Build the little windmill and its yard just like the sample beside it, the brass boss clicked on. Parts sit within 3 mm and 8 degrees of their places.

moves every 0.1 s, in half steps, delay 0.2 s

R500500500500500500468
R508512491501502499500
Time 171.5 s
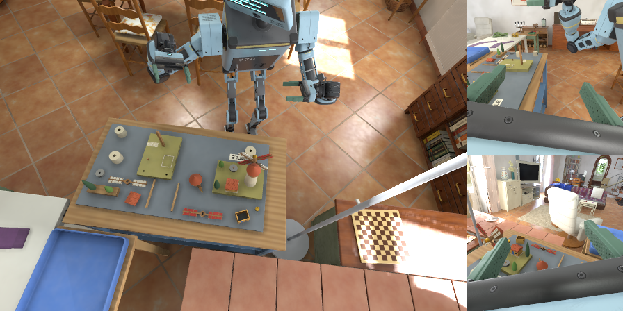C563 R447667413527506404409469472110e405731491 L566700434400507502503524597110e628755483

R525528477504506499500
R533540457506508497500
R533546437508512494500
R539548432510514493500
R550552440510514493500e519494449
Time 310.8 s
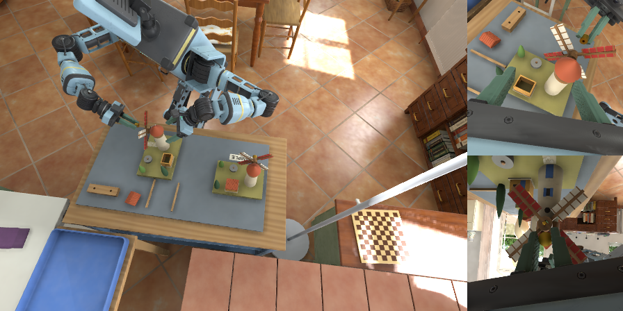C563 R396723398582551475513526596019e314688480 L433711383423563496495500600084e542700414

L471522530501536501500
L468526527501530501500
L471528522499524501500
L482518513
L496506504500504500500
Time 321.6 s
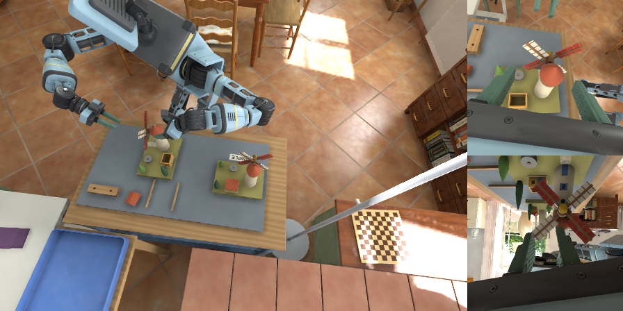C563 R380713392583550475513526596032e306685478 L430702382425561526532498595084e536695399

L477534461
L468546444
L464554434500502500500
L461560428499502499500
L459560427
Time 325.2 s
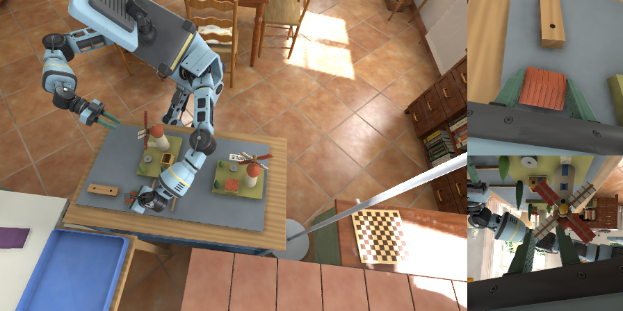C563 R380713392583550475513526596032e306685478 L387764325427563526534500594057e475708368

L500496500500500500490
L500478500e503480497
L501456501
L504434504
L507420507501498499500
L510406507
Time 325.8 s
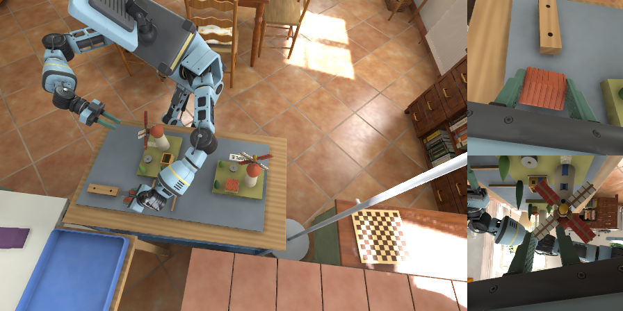C563 R380713392583550475513526596032e306685478 L387755326427563526534500594057e477702367

L511398508501498501500
L513394510501498501500
L511394511500496500500e530450507
L510396510500496500500e524450507
L511396511500496500500e521456510
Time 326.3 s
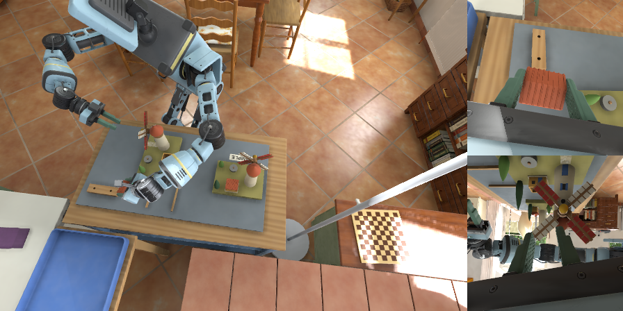C563 R380713392583550475513526596032e306685478 L391727328426563524531500595057e486690368

L514396511e520462511
L516396513500496500500e516460510
L523402519501496501500e526466514
L533408529501496501500e534468516
L549424542500496500500
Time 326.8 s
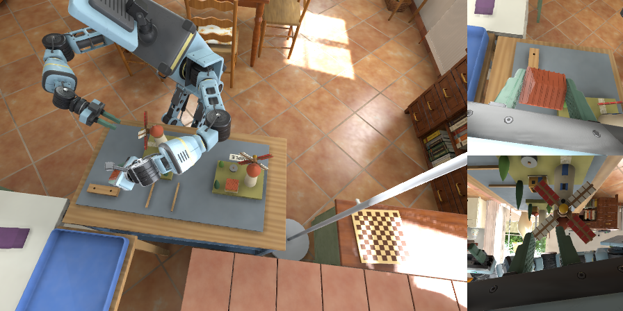C563 R380713392583550475513526596032e306685478 L395699332425563521527500596057e492678371

L562442551500496500500
L573466560500496500500
L577490564500496500500
L574516564501496501500
L570538560503496500500
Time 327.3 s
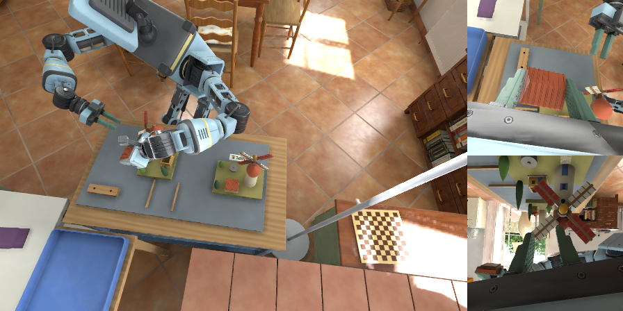C563 R380713392583550475513526596032e306685478 L413686346424563517522501598057e512679380

L562560551501496499500
L549580539
L534594528500498500500
L524600518500496500500
L519604515500496500500
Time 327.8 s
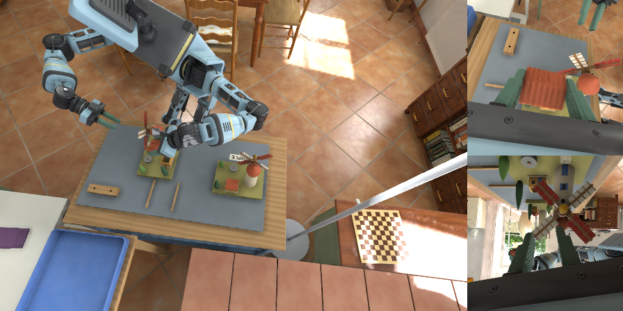C563 R380713392583550475513526596032e306685478 L428704359424563514518500598057e530692393

L516602513500496500500
L514600511500496500500
L513596510
L511586508501498499500
L510574507501496499500
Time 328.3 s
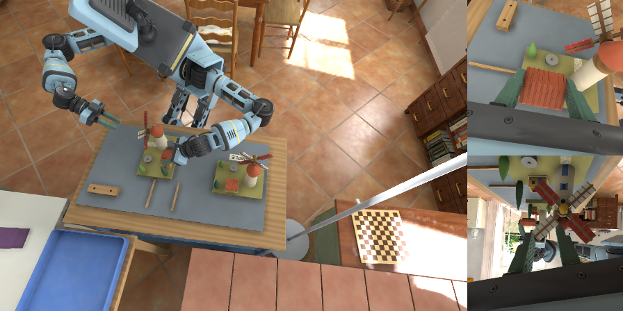C563 R380713392583550475513526596032e306685478 L432732363423563512515500599057e537698401

L510560507
L509546506
L506524503
hold
L500500500499500499500
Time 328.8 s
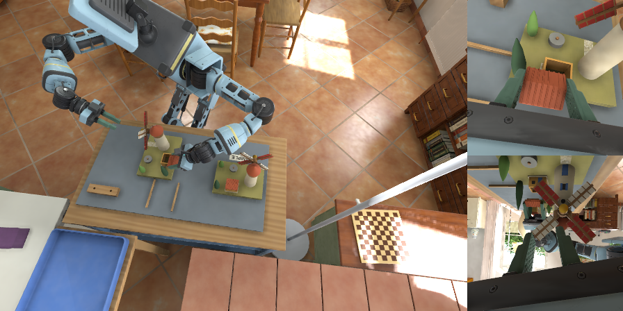C563 R380713392583550475513526596032e306685478 L434746364423563511514499599057e538698402

hold
hold
L480502514
L461504526
L454504530
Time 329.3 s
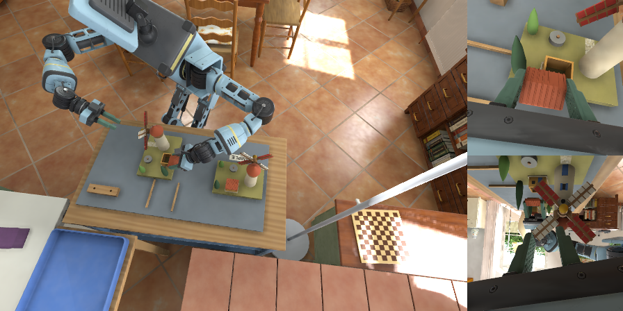C563 R380713392583550475513526596032e306685478 L432747365423563511514500599057e538698402

L457506530500502500500
L468510522
L479512513
L490512507
L499510501
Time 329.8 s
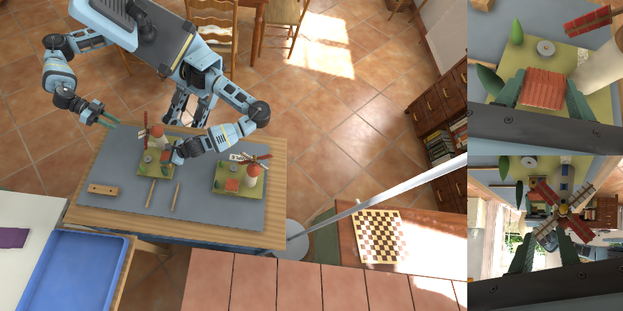C563 R380713392583550475513526596032e306685478 L422749372423563511515500599057e534697396

L501508499
L500508500
L500510500
L500508500
L500506500
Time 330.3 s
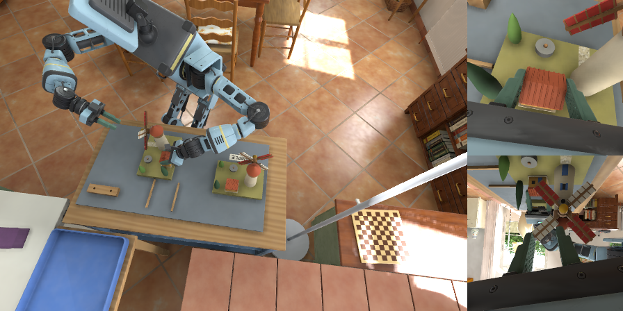C563 R380713392583550475513526596032e306685478 L422751372423563511514500599057e533697395

hold
hold
L500506500500500500511
hold
hold
hold
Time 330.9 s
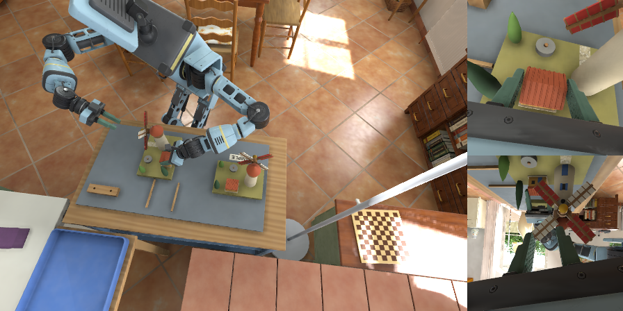C563 R380713392583550475513526596032e306685478 L422752372423563511514501599068e533697395

L508488500
L521470498
L527450498
L528434497
L523420497
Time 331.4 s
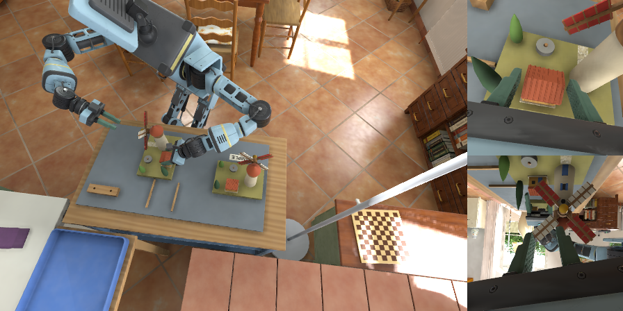C563 R380713392583550475513526596032e306685478 L426746372423563511514501599068e536697399

L516412498
L510406498
L508404500
L507410498
L507414498501502501500e493498490
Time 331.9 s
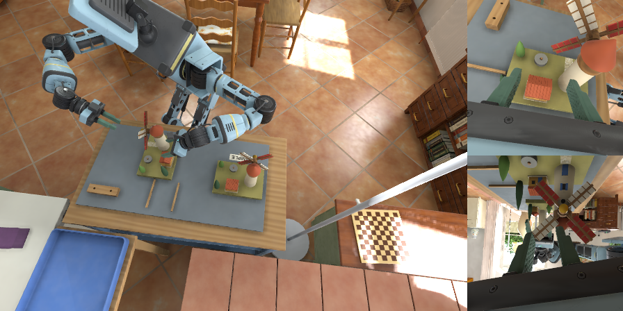C563 R380713392583550475513526596032e306685478 L430722371423563510514501599068e539696403

L506424500e493498487
L504434499e491496486
L503454500e493494490
L500480500e497496494
Le500500500
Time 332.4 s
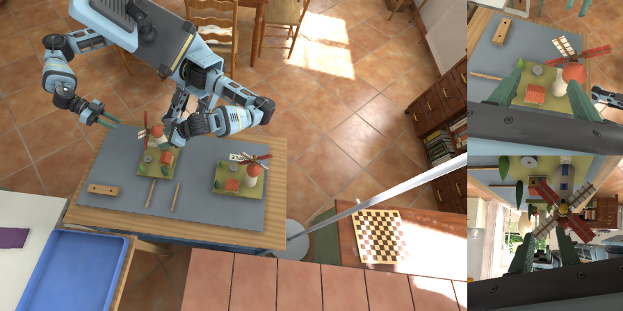C563 R380713392583550475513526596032e306685478 L432703371423563511515500599068e537695400

hold
hold
hold
hold
hold
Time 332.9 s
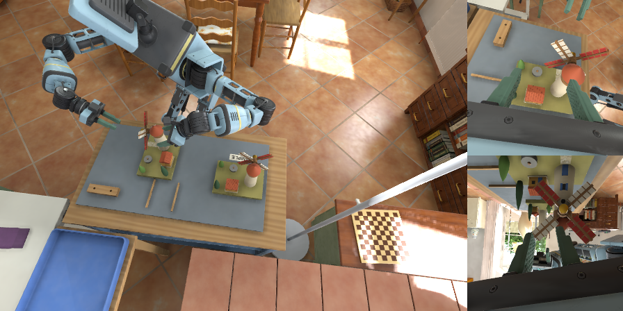C563 R380713392583550475513526596032e306685478 L432702371423563511515500599068e537695400

hold
hold
hold
hold
hold
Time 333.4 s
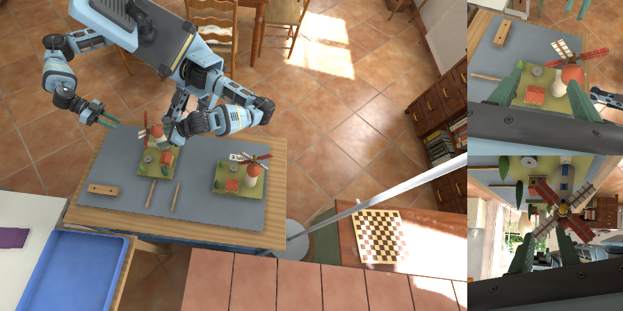C563 R380713392583550475513526596032e306685478 L432702371423563511515500599068e537695400

done
